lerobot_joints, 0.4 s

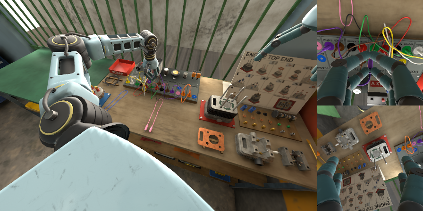R joints 126 -11 -128 24 -36 107 121, 547 -24 1226, 0 0 -100, 0 100 0, 112, tips 19 -66 131, 19 66 131, -19 66 131, -19 -66 131. L joints 106 75 -113 90 -88 79 132, 484 455 953, 7 3 -100, -47 88 -1, 0, tips 19 5 130, 19 -7 130, -19 -9 131, -19 9 131. Torso joints 707. Base. Head 43 54. Camera 108 52 1398, 43 40 -81, 68 -74 0
{"right_j1.pos": 126.3, "right_j2.pos": -11.4, "right_j3.pos": -127.5, "right_j4.pos": 24.1, "right_j5.pos": -36.5, "right_j6.pos": 106.9, "right_j7.pos": 121.3, "right_grip.pos": 100, "right_thumb_x.pos": 18.6, "right_thumb_y.pos": -65.9, "right_thumb_z.pos": 131.2, "right_index_x.pos": 18.6, "right_index_y.pos": 65.7, "right_index_z.pos": 131.2, "right_middle_x.pos": -18.6, "right_middle_y.pos": 65.7, "right_middle_z.pos": 131.2, "right_ring_x.pos": -18.6, "right_ring_y.pos": -65.7, "right_ring_z.pos": 131.2, "left_j1.pos": 106.4, "left_j2.pos": 74.7, "left_j3.pos": -113.4, "left_j4.pos": 90.1, "left_j5.pos": -88.4, "left_j6.pos": 79.0, "left_j7.pos": 132.4, "left_grip.pos": 0, "left_thumb_x.pos": 18.5, "left_thumb_y.pos": 4.9, "left_thumb_z.pos": 130.3, "left_index_x.pos": 18.6, "left_index_y.pos": -7.3, "left_index_z.pos": 130.4, "left_middle_x.pos": -18.6, "left_middle_y.pos": -8.8, "left_middle_z.pos": 131.4, "left_ring_x.pos": -18.6, "left_ring_y.pos": 8.6, "left_ring_z.pos": 131.1, "t1.pos": 707.4, "forward.pos": 0.0, "left.pos": 0.0, "turn_left.pos": 0.0, "pan.pos": 42.6, "tilt.pos": 53.7}

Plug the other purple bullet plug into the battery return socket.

{"right_j1.pos": 126.3, "right_j2.pos": -11.3, "right_j3.pos": -127.5, "right_j4.pos": 24.1, "right_j5.pos": -36.5, "right_j6.pos": 106.9, "right_j7.pos": 121.3, "right_grip.pos": 100, "right_thumb_x.pos": 18.6, "right_thumb_y.pos": -65.8, "right_thumb_z.pos": 131.2, "right_index_x.pos": 18.6, "right_index_y.pos": 65.7, "right_index_z.pos": 131.2, "right_middle_x.pos": -18.6, "right_middle_y.pos": 65.7, "right_middle_z.pos": 131.2, "right_ring_x.pos": -18.6, "right_ring_y.pos": -65.7, "right_ring_z.pos": 131.2, "left_j1.pos": 105.1, "left_j2.pos": 80.9, "left_j3.pos": -112.7, "left_j4.pos": 89.9, "left_j5.pos": -97.6, "left_j6.pos": 68.6, "left_j7.pos": 126.4, "left_grip.pos": 0, "left_thumb_x.pos": 18.5, "left_thumb_y.pos": 0.7, "left_thumb_z.pos": 128.3, "left_index_x.pos": 18.6, "left_index_y.pos": -1.1, "left_index_z.pos": 127.6, "left_middle_x.pos": -18.6, "left_middle_y.pos": -0.5, "left_middle_z.pos": 128.1, "left_ring_x.pos": -18.6, "left_ring_y.pos": 0.4, "left_ring_z.pos": 127.8, "t1.pos": 707.4, "forward.pos": 0.0, "left.pos": -0.1, "turn_left.pos": 0.0, "pan.pos": 42.6, "tilt.pos": 53.7}
